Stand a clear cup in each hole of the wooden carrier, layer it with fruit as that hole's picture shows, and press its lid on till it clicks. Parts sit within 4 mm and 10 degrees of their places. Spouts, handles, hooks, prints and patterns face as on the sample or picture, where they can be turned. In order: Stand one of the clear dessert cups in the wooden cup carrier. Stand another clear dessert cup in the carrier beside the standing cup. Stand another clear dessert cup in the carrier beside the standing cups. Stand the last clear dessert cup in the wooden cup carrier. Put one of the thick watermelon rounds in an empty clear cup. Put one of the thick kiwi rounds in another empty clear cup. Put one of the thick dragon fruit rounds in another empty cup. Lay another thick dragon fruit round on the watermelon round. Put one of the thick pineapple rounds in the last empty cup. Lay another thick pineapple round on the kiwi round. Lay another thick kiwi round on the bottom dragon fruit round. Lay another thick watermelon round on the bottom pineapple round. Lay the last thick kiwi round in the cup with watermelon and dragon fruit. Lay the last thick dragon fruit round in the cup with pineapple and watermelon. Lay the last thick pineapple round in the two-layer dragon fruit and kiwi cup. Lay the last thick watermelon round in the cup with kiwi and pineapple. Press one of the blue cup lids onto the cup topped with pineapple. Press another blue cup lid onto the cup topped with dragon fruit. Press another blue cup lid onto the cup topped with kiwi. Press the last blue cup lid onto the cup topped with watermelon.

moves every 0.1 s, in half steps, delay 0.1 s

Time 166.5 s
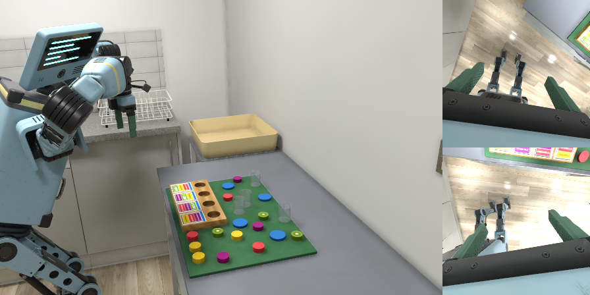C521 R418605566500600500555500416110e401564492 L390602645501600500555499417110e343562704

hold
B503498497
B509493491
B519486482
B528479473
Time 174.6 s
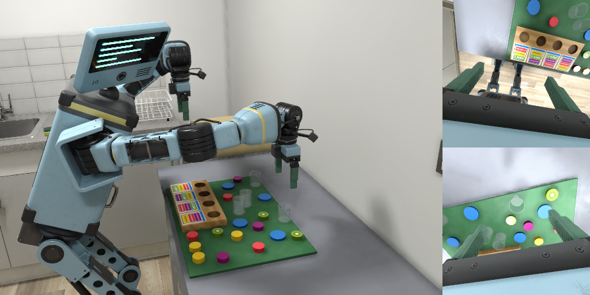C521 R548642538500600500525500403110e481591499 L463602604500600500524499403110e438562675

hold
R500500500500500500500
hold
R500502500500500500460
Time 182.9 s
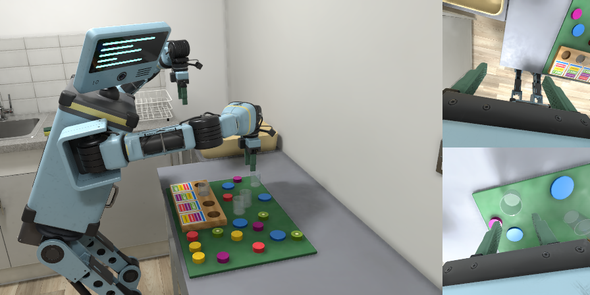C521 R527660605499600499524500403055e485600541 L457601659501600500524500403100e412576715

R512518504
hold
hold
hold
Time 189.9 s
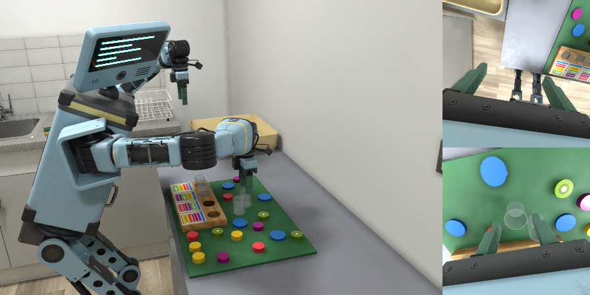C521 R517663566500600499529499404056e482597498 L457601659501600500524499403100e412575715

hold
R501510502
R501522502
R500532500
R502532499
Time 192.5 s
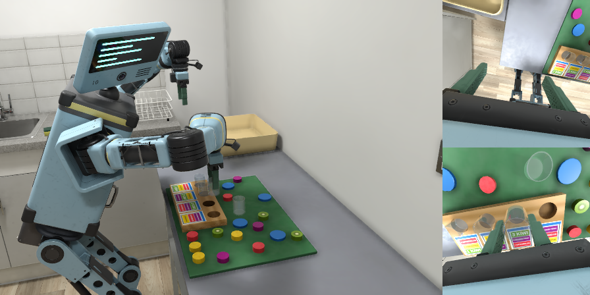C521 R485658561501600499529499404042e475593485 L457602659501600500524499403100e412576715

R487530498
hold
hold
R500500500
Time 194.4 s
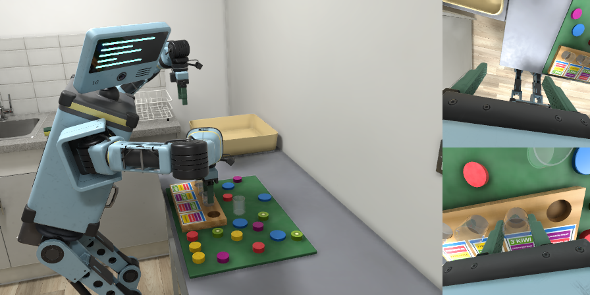C521 R484669561500600500529500404042e476599486 L457601659501600500524499403100e412576715

hold
hold
hold
R500490500
R500476500
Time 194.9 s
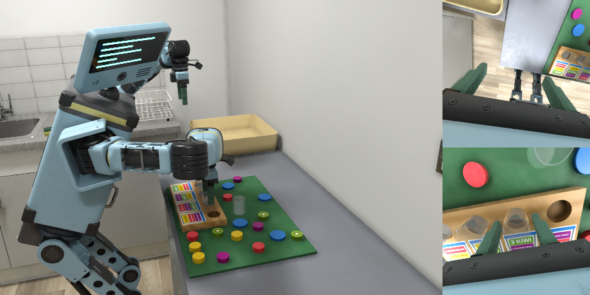C521 R484669561500600500529500404055e476598486 L457601659501600500524499403100e412576715

R508452498
R522430494e490464492
R549434484e489468490
R581466476e493488493
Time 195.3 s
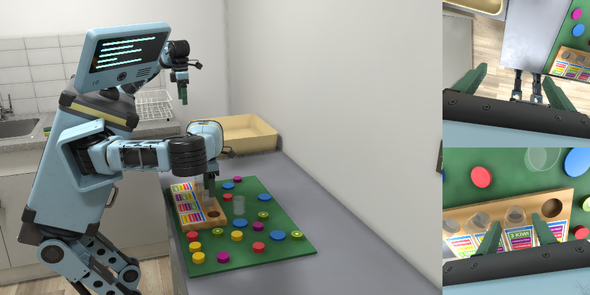C521 R487658560501600500529500404055e475593484 L457601659501600500524499403100e412576715

R597500471
R597524471
R578534478
R546536486
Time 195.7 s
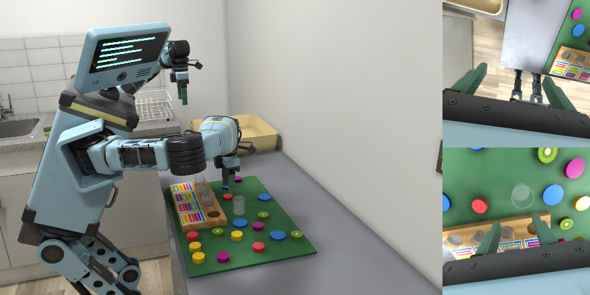C521 R507659554500600499529500404055e475596484 L457602659501600500524499403100e412576715

R518526496
R504514500
hold
hold
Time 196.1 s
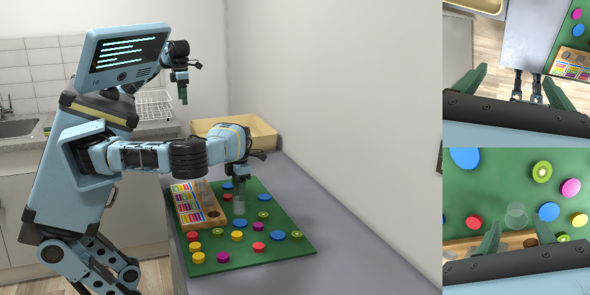C521 R510663553500600499529499404055e476598485 L457601659501600500524499403100e412576715

hold
R499510498
R499522498
R500532500
R500532500e504506507
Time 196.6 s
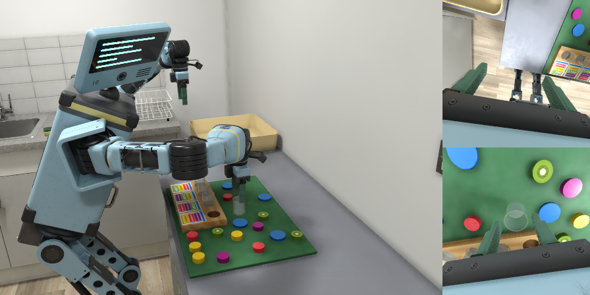C521 R510666553500600499529499404055e476599485 L457601659501600500524499403100e412576715

R500524500
R500516500
R498510501
hold
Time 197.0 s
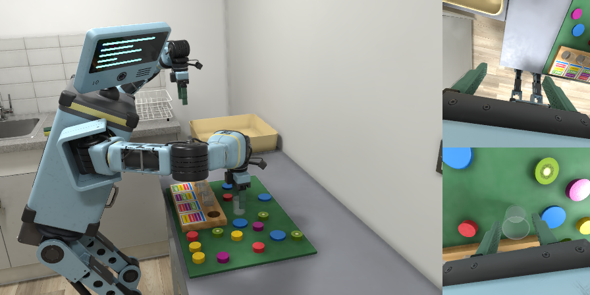C521 R510671553500600499529499404055e476600485 L457601659501600500524499403100e412576715

hold
R500500500500500500484
hold
hold
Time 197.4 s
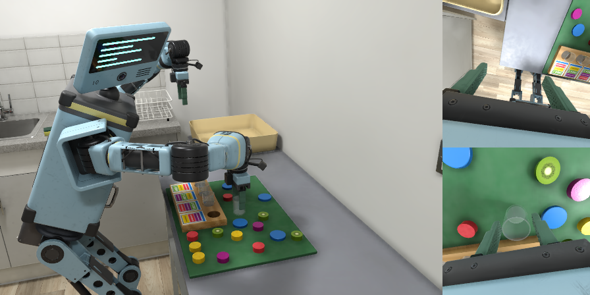C521 R510671553500600499529499404047e476600485 L457601659501600500524499403100e412576715

hold
R500498500
R500488500500500500496
R496476498
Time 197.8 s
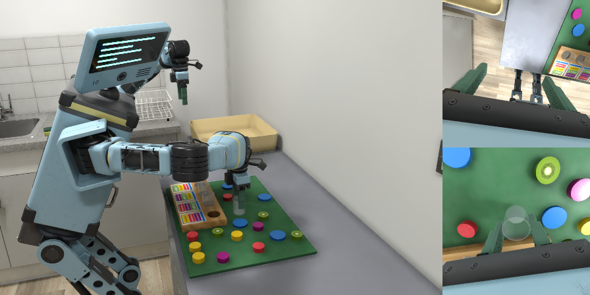C521 R510670553500600499529499404042e476600485 L457602659501600500524499403100e412576715

R479464489
R459456478
R442462470
R431472464
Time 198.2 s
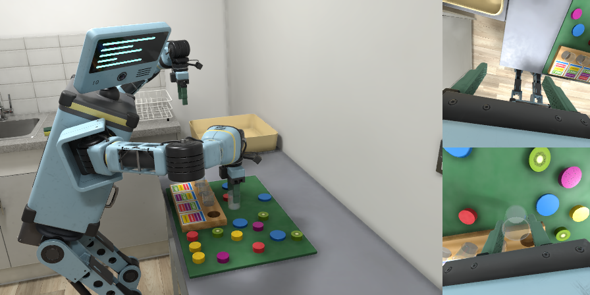C521 R502662549501600500529499404042e472597479 L457601659501600500524499403100e412576715

R430486463
R437496466e466496460
R455506476
R476514487
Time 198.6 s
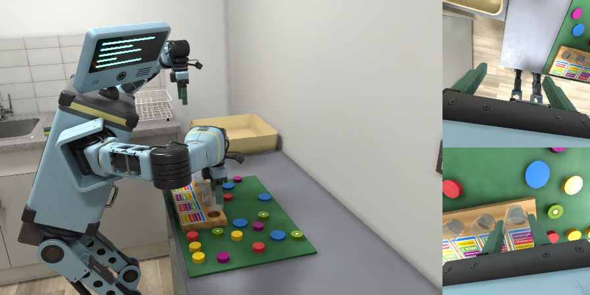C521 R490661542501600500529499404042e465597470 L457601659501600500524499403100e412575715

hold
R497504499
hold
hold
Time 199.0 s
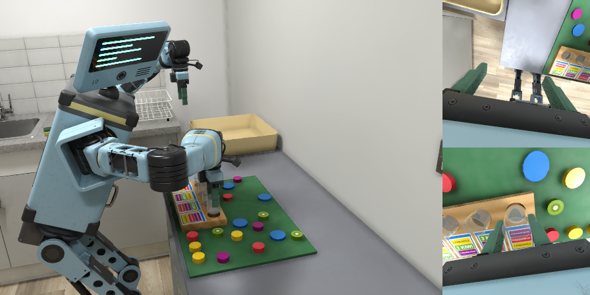C521 R488662542500600499529499404042e464597469 L457602659501600500524499403100e412576715

R500508500
R500516500
R500518500
R500516500
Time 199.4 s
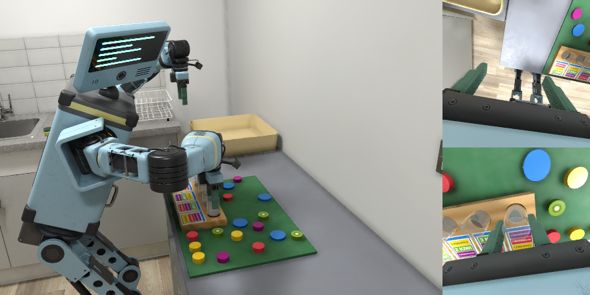C521 R488665542500600499529499404042e464599469 L457601659501600500524499403100e412576715

R500518500
R501520502
R501516502
R500512500
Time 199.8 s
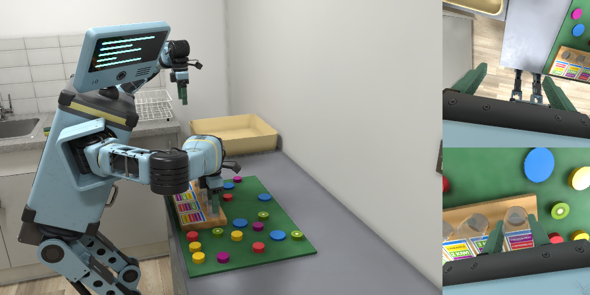C521 R488669542500600499529499404042e465600469 L457601659501600500524499403100e412576715

hold
hold
hold
R500500500500500500513
hold
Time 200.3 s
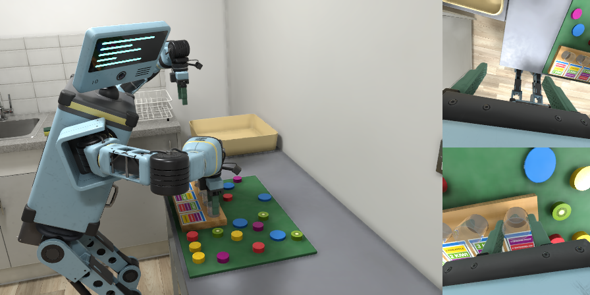C521 R488669542500600500529499404042e465600469 L457601659501600500524499403100e412576715

hold
hold
R500492500
R500478500
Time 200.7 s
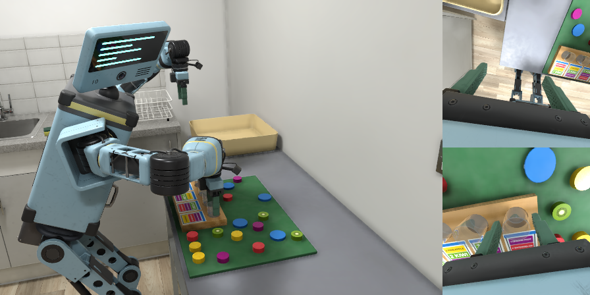C521 R488669542500600500529499404055e465600469 L457602659501600500524499403100e412576715

R502456496
R506430491
R521428473500500500492
R540450447e473486474
